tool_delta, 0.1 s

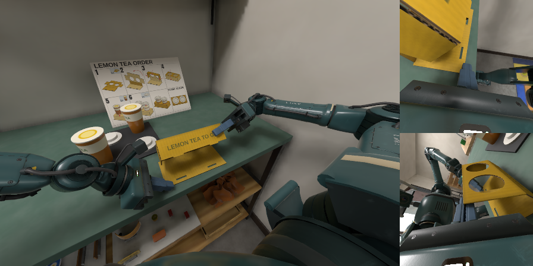R 49 238 332, -77 16 -61, -27 79 55, 2. L -90 343 219, 64 70 32, 43 3 -90, 0. Base. Head -32 36. Camera 359, 0 59 81, 100 0 0

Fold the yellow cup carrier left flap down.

R485512504493499480498 L493500507499498499500 B500500500 E501500
